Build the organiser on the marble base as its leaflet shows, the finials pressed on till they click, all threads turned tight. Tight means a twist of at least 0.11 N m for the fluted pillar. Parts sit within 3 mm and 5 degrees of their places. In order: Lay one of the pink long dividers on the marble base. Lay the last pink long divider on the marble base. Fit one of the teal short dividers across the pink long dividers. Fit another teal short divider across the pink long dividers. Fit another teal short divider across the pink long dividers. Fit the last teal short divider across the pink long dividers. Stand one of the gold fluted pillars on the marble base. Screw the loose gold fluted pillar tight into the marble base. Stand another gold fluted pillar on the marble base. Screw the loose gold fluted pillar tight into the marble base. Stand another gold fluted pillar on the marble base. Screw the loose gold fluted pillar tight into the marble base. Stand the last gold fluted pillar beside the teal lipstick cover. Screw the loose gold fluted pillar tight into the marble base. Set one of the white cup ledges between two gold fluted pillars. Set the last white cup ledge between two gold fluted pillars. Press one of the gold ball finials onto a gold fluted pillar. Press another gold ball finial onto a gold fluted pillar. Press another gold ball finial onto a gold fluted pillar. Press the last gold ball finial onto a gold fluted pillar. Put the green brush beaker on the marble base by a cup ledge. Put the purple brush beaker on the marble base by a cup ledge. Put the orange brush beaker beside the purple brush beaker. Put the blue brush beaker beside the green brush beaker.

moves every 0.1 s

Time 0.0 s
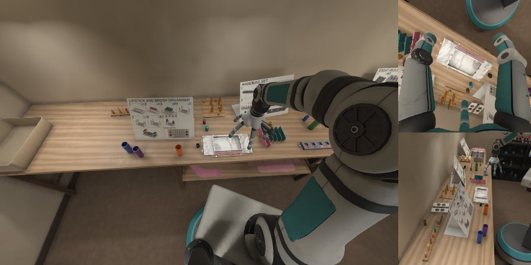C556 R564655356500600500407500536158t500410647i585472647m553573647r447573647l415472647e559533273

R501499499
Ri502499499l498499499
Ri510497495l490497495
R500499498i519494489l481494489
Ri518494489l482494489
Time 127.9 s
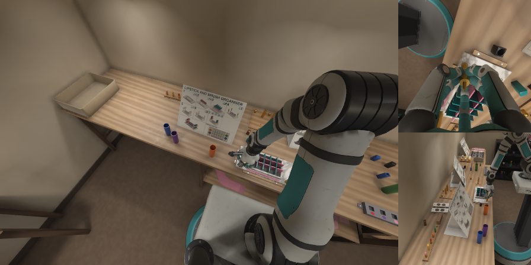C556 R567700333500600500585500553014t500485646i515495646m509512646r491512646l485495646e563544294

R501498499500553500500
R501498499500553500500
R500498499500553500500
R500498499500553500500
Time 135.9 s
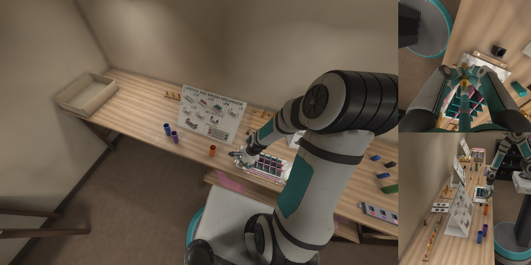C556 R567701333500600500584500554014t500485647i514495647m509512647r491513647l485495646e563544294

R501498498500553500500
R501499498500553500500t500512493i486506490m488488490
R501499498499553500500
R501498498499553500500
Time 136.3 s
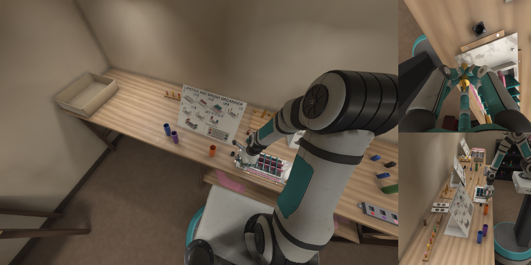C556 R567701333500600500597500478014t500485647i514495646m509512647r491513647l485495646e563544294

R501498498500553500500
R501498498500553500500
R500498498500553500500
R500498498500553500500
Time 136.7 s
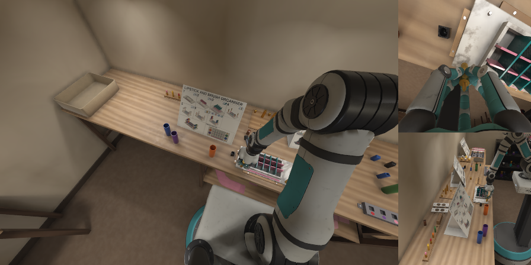C556 R567701333499600500552500415014t500485647i514495646m509512647r491513647l485495646e563544294

R500498498500549500500
R500498498500531500500
hold
hold
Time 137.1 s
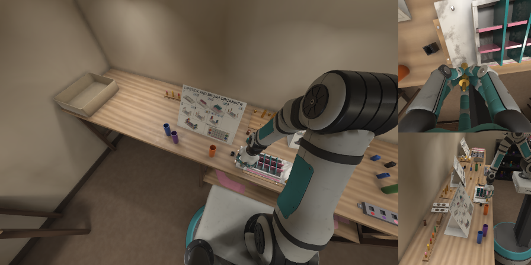C556 R567701333500600500507500400014t500485647i514495646m509512647r491513647l485495646e563544294

hold
Rt500506497i493503496m494494496r505492496l508502496
R500498498500498500500t500501500i499500500m500499500r500499500l501500500
R500498498500495500500t500499500i501500500m500501500r500501500l499500500
R500499498500489500500m500501500r500501500
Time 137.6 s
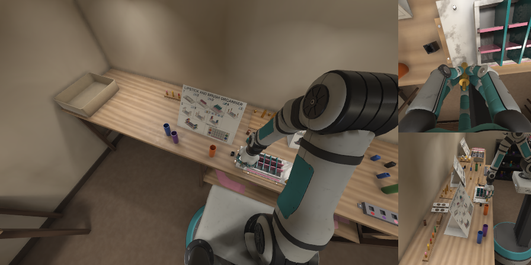C556 R567701333500600500513500401017t500483648i516495647m510513647r490514648l483494647e563544294

R500499499500473500500t500500499i500500499m500501499r500501499l499500499
R500499499500456500500t500499499i500500499r499501499
R501499499500448500500t500495499i504498499m503504499r497504499l495499499
R501499499500447500500t500494499i506498499m504505499r497504500l495499500
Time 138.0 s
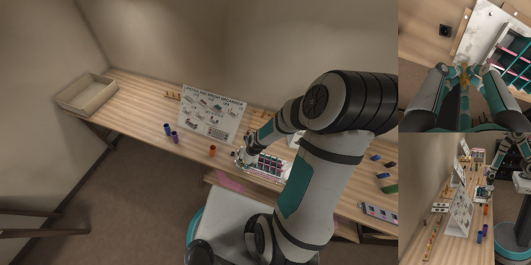C556 R567701333500600500570500428023t500480647i518494646m511515646r489516646l481494646e563544294

R501499499500447501500t500496500i505498500m503504500l497499500
R500499499501447501500t500499500i502499500r499501500
R500499499501447500500i500500501m500500501
R501499499500447500500
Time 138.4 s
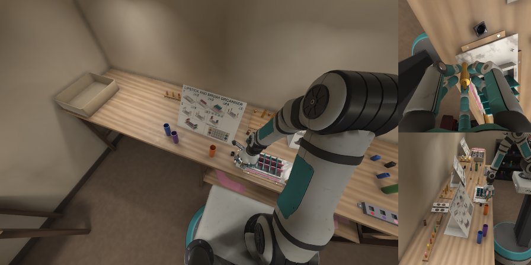C556 R567700333500600500599500490029t500477647i521493646m513518647r487518646l479493646e563544294

R501499499500447500500
R501500499500447500500
R500499498500447500500
R500499499500447501500
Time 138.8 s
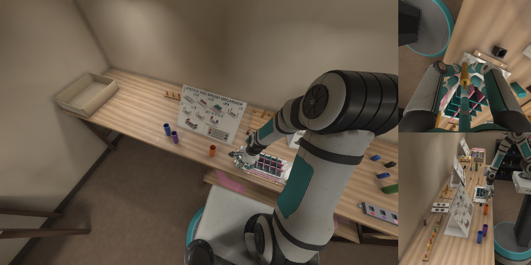C556 R567701333500600500577500564028t500477647i521493647m513518647r487518646l479493646e563544294

R500499499501447501500
R501500499501447500500
R501499499500447500500
R500499499500447500500
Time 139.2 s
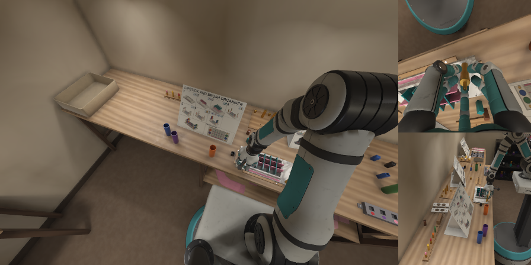C556 R567700333499600500498500600028t500477647i521493647m513518647r487518646l479493646e563544294

R500499499501447500500
R501499498501447500500
R501499499500447500500
R501499499500447500500
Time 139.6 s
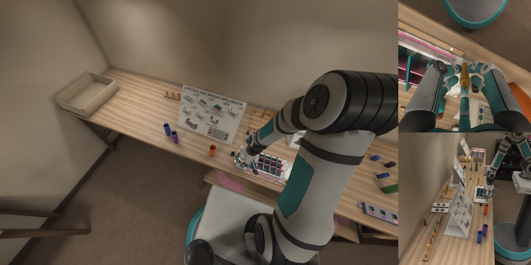C556 R567700333499600500427500569028t500477647i521493647m513518647r487518646l479493646e563544294

R500499499500447500500
R500499499501447500500
R500500499501447500500
R501500498500451500500
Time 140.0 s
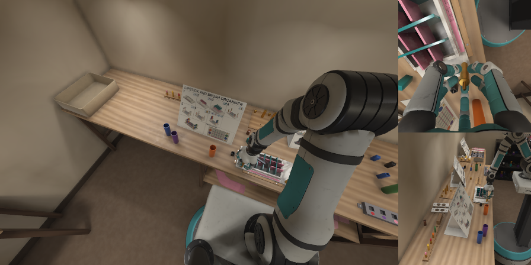C556 R567701333499600500400499497028t500477647i521493647m513518647r487518646l479493646e563544294

R501499499500469500500
hold
R500499499500498500500
hold
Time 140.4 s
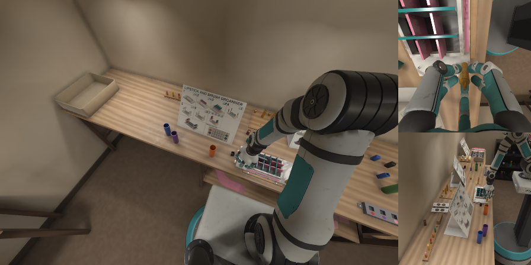C556 R567701333500600500402499478028t500477647i521493647m513518647r487518646l479493646e563544294

Rt500502500i498501500m498498500r501499501
Rt500505500i495502500m497495500r503496501l504501501
R501500498501501500500t500505500i495502500m497495500r503496500
Rt500505500i494502499m496495499r504495499l505502500
